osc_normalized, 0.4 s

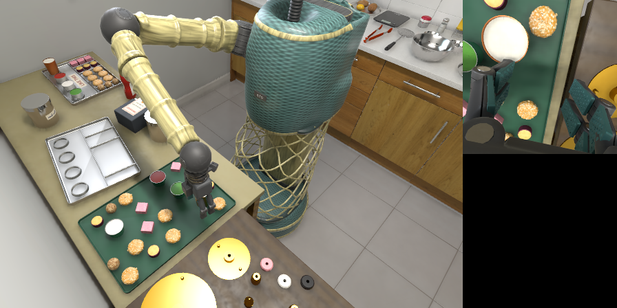R 658 128 121, 0 0 -100, 22 98 0, 77. Base. Camera 978 536 938, -50 -44 -74, -68 73 2

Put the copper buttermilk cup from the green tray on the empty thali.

[-0.218, -0.205, -0.008, 0.000, 0.000, 0.000, -0.37, 0.000, 0.000, 0.000]
